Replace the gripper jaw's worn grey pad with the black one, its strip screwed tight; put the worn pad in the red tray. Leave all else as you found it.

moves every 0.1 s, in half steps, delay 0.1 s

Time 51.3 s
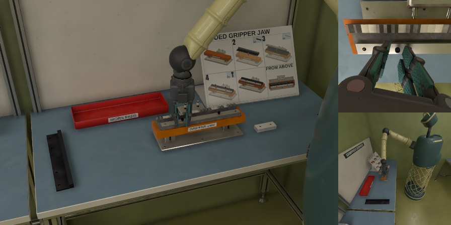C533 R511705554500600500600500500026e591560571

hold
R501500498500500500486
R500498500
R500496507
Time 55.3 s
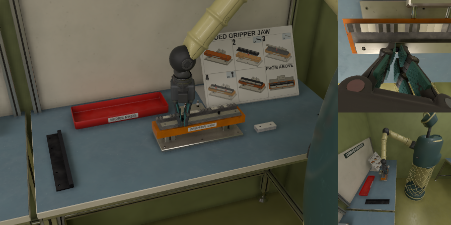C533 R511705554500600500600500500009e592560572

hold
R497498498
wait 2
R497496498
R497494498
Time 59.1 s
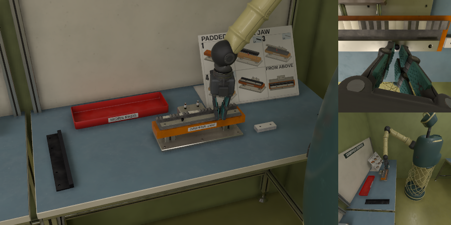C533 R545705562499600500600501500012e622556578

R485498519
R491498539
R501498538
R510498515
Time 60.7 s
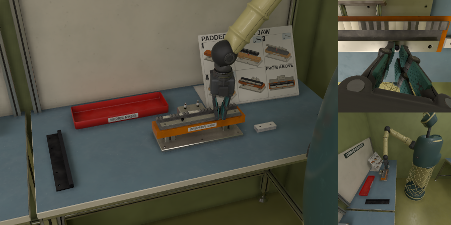C533 R545705562499600500600501500012e622556578

R485500510
R490500522
R496500519
R501498510502498501487
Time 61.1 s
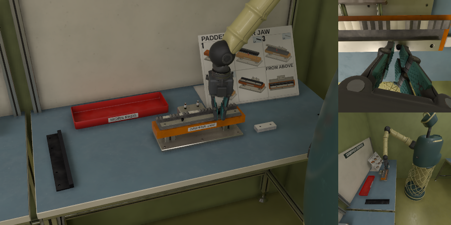C533 R544705563501600499600499500013e621556578

hold
hold
hold
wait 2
R496494500
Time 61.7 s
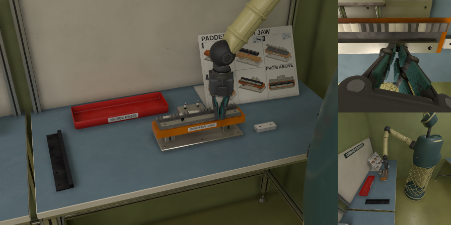C533 R545705564501600500600499500009e621556578

R496492500
hold
hold
R500492500501484503500
R504496500499468502500
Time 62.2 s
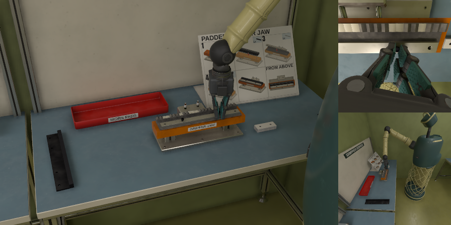C533 R544704564501600500600499500009e622556578

R506500501500462500500
R506500501500462500500
R504500500500462500500
R503500499500462500500
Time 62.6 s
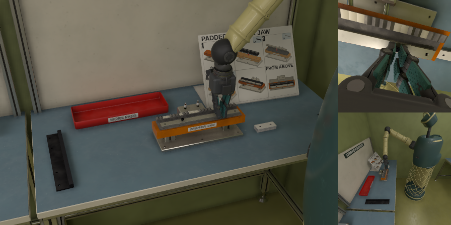C533 R545704564500600500596500527009e625558580

R504500500500462500500
R504500500500462500500
R503500502500462500500
R503498502500462500500
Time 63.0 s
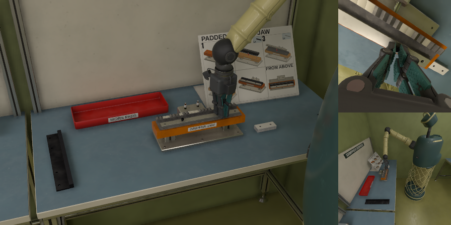C533 R546704565500600500585500553009e628560581

R503498502500462500500
R503498502500466500500
R502500501500480500500
R500500500500492500500
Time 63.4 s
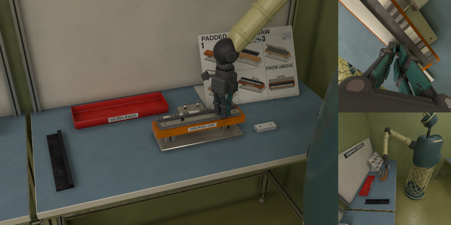C533 R547704565500600500567500575009e631562582

hold
hold
hold
hold
R498498499500500500511
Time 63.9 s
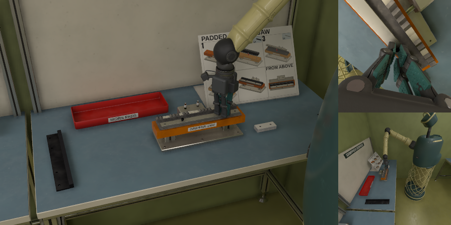C533 R547704566500600500564500577009e631562582

hold
hold
R501500498
R501494498
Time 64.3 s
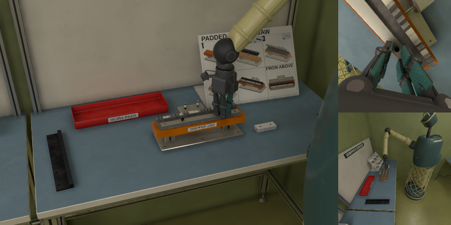C533 R547704566500600500564500577020e631562582

R501482498
R497472498503496502500
R492470498506490506500
R485476498507482511500
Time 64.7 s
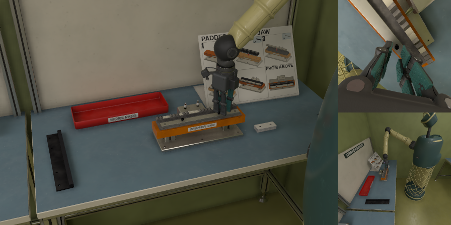C533 R547700565499600501562500578020e633560581

R479486497509476517500
R479492497512474519509
R476494498511472520500
R475496495509470521500
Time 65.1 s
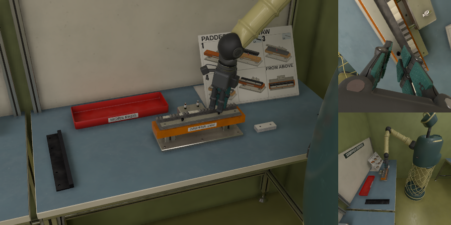C533 R542697565486599508547500588027e636558581

R478496494509472521500
R480496495509472521500
R478496494508472523500
R477496496505472524500
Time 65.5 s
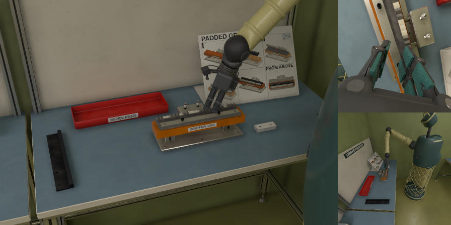C533 R537696564469595509526500596029e641561582

R477496496503472523500
R479496497503472523500
R478496494500472523500
R478496494499472525500
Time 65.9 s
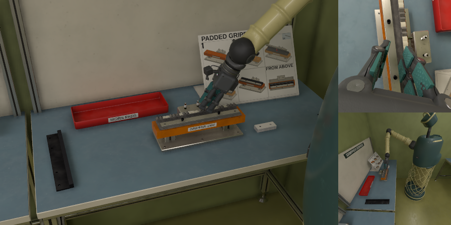C533 R533695563452588503505500600029e649567584

R477496496499472525500
R477496496497472521500
R476496493497470521500
R478496494497474521500
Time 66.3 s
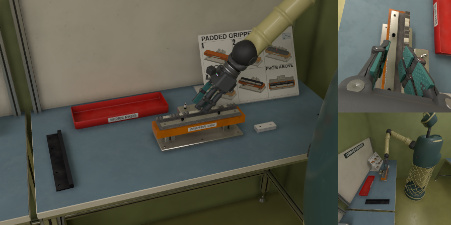C533 R528695563439578490484500599029e651569585

R485496494494480518500
R492496498496486511500
hold
hold
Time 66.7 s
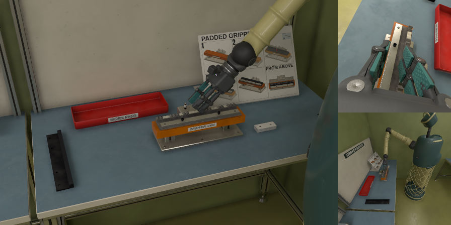C533 R525694562432571479470500595029e642562582

hold
R500512500
R498524499
R500536500
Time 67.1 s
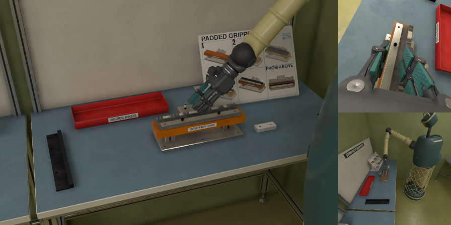C533 R525696562433571479470500596029e642563583

R502540501
R501536498
R500526496
R499512497
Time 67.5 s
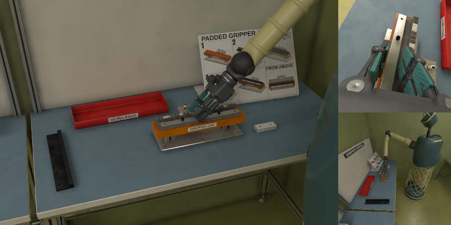C533 R525704562433571479470500596029e644574587

hold
R500502500500500500471
hold
hold
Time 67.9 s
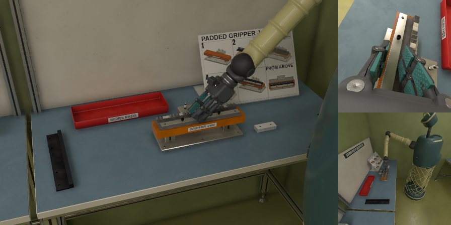C533 R525704562432571479470499595026e646577588

hold
hold
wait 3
R499496497
R498488499
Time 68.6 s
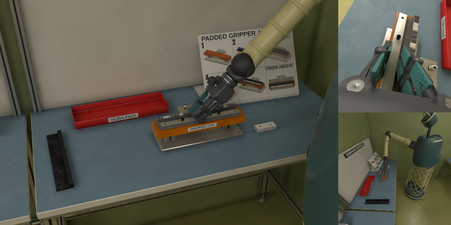C533 R525705562432570479470500595022e646577588

R498476499
R499468497
R499472497
R500478500
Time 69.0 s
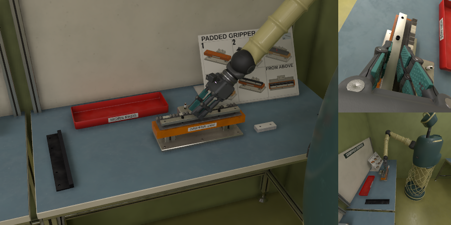C533 R525701562432571479470500596022e644571586

R501486503
R500494500
hold
hold
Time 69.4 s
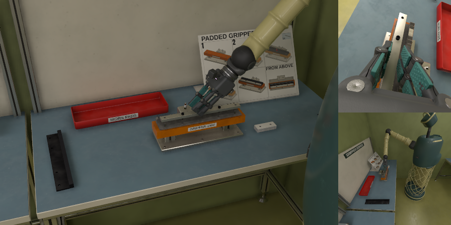C533 R525698562432571479470500596022e643567584

hold
hold
R499498497
hold
R499498497
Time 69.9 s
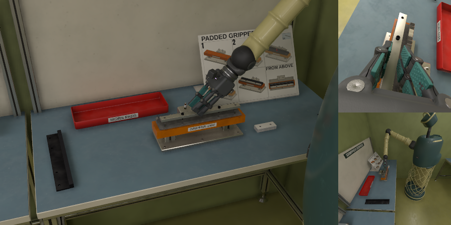C533 R525698562432571479470500596022e643567585

hold
hold
R504496486
R508496470
R516494444
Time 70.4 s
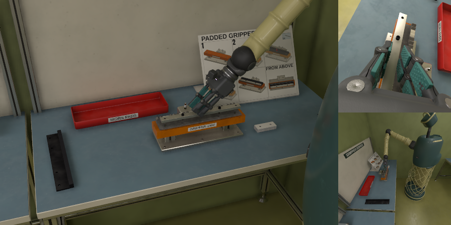C533 R525698560432571479470500595022e644568585

R522496422
R526506411e572602519
R525522413e534584513
R514550439e508574514
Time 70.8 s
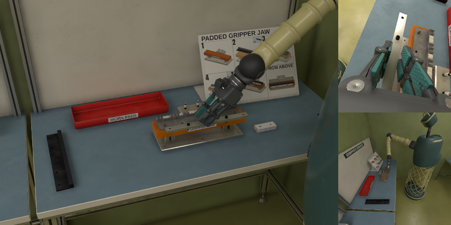C533 R530699544432571480471500596022e660587589

R506576469e485566514
R503584488e474558513
R503582495e478560510
R501566498
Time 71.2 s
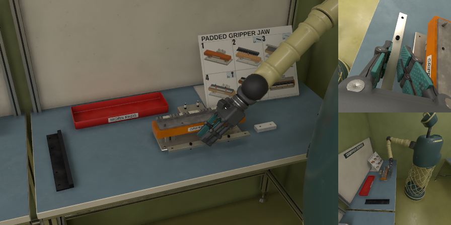C533 R531714537432571479471500596022e658602592

R501548498
R501534498
R501526498
R500518500
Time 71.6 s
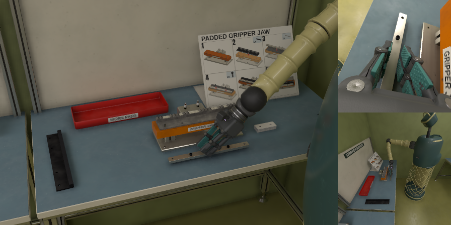C533 R532725537432571479470500596022e657612593

hold
R501500498
hold
R501500498500500500510
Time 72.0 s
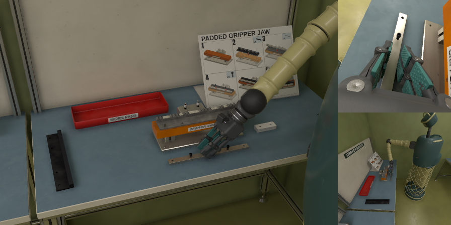C533 R532726537432571479470500596022e656614593

R500500500500500500507
hold
hold
hold
R498492499
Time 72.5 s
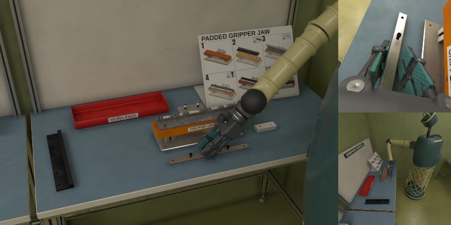C533 R532726537432571479470500596029e657614593

R498480499
R499460497
R499438497500500500537
R501418498e512432491
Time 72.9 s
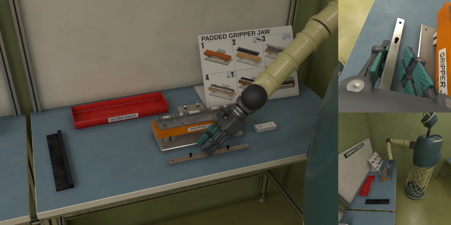C533 R532720537432570479471500596029e657610593

R499406502e528434488
R495410513e529438486
R491422536e522434485
R484446556e490416485
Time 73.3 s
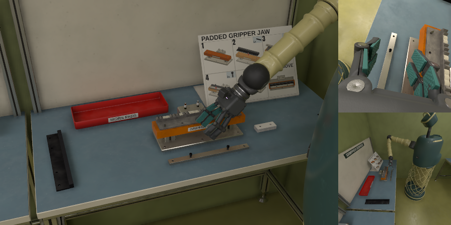C533 R531701540432570479471500596066e663597591

R480474571e452394484
R476494581501500498500e415382479
R478502582e396384472
R481502572e398404469
